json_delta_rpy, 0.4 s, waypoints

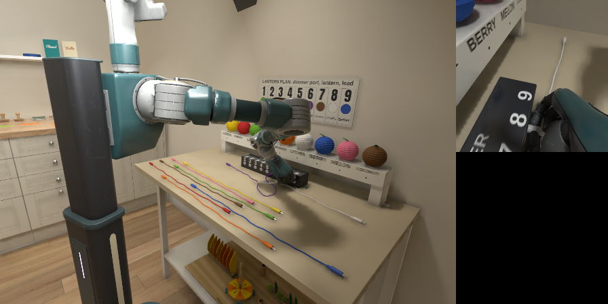R 568 -347 18, 49 -5 -87, -43 -88 -20, 1, tips 13 35 105, 18 57 110, 7 45 63, -11 43 56, -22 42 51. Base. Camera -419 -596 442, 84 47 -29, 49 -87 2

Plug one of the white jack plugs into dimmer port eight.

{"arm": {"position": {"x": -4.3, "y": 1.3, "z": -1.4}, "rotation": {"roll": 0.2, "pitch": 0.2, "yaw": 2.6}, "grip": 0.16, "thumb": {"thumb_x": 2.8, "thumb_y": -11.6, "thumb_z": 1.8}, "index": {"index_x": -0.9, "index_y": 11.1, "index_z": -1.7}, "middle": {"middle_x": 0.0, "middle_y": -1.0, "middle_z": 6.0}, "ring": {"ring_x": 0.0, "ring_y": -1.0, "ring_z": 4.0}, "little": {"little_x": 0.0, "little_y": -1.0, "little_z": 1.0}}, "base": {"forward": 0.3, "left": -0.1, "turn_left": 0.0}}
